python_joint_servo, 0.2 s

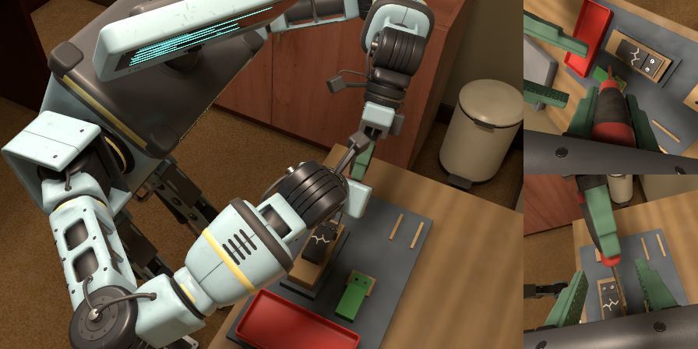R joints 131 42 -75 103 -59 67 -26, 494 -56 1086, 1 72 -70, 100 -1 1, 54. L joints 137 30 -82 98 -63 69 -97, 495 -1 1070, 2 -60 -80, -21 78 -59, 29. Torso joints 341. Base. Camera 652 -632 1821, -31 56 -77, 88 48 0
right.servo_j([2.292, 0.729, -1.313, 1.794, -1.022, 1.167, -0.459])
right.gripper.move(0.054)
left.servo_j([2.387, 0.526, -1.424, 1.713, -1.108, 1.199, -1.701])
left.gripper.move(0.029)
torso.move(0.341)
base.move(0.000, 0.000, 0.000)

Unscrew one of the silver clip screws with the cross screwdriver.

right.servo_j([2.245, 0.843, -1.272, 1.846, -0.974, 1.169, -0.523])
left.servo_j([2.509, 0.445, -1.530, 1.666, -1.085, 1.264, -1.324])
left.gripper.move(0.000)
